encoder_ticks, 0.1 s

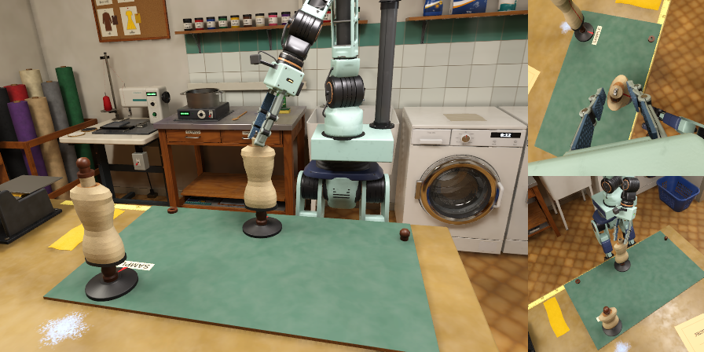R joints -22 0 -35 122 -31 42 66, 433 -197 278, 23 -41 -88, -86 -50 0, 49. Torso joints 428. Base. Camera 1316 48 517, -90 -24 -36, -24 97 -5
1801,2046,1646,3440,1697,2525,2802,49,428,0,0,2048

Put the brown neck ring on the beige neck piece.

1793,2025,1655,3446,1683,2545,2821,49,428,0,0,2048
